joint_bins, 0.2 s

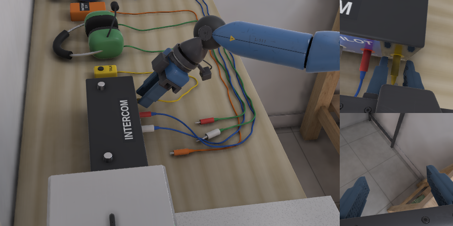R joints -24 -12 118 9 -59 140, 468 -7 127, 61 43 -67, 76 -54 35, 94. L joints 52 29 57 -27 -54 44, 410 770 52, 4 65 -76, 100 -7 0, 28. Torso joints 780. Base. Camera -428 942 772, 71 -20 -67, -23 -97 4

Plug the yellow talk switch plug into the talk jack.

127 128 128 127 128 129 255 128 128 129 128 127 128 76 128 128 128 128
